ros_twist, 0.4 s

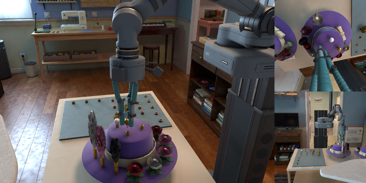R 548 230 966, 2 7 -100, 45 -89 -5, 19. Camera 652 831 1336, -20 -89 -41, -98 22 0

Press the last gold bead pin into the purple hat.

twist: {linear: {x: 0.000, y: 0.000, z: -0.038}, angular: {x: 0.00, y: 0.00, z: 0.00}}
gripper: {position: 0.011}
